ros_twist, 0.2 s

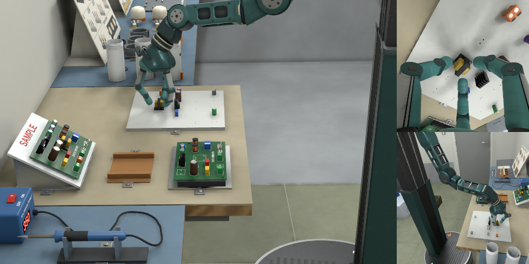R 516 -25 29, 0 0 -100, -95 -31 0, 39, tips 0 -28 152, 24 14 152, -24 14 152. Base. Camera 115 1656 749, 15 -89 -43, -99 -16 -2

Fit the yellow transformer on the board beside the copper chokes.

twist: {linear: {x: 0.000, y: 0.000, z: -0.014}, angular: {x: 0.00, y: 0.00, z: 0.00}}
gripper: {position: 0.039}
thumb: {thumb_x: 0.000, thumb_y: 0.000, thumb_z: 0.000}
index: {index_x: 0.000, index_y: 0.000, index_z: 0.000}
middle: {middle_x: 0.000, middle_y: 0.000, middle_z: 0.000}
cmd_vel: {linear: {x: 0.000, y: 0.000}, angular: {z: 0.00}}
